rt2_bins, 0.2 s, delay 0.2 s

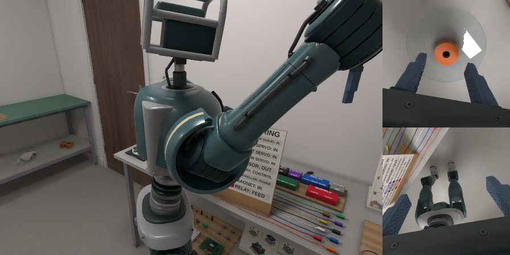R 393 -137 556, 0 0 -100, 0 -100 0, 110. L 402 579 64, 1 0 -100, -26 -97 0, 56. Base. Camera -80 -650 701, 20 91 -37, 98 -21 0

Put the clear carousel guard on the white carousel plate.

0 128 128 128 128 128 128 0 128 128 115 128 128 128 124 128 128 128
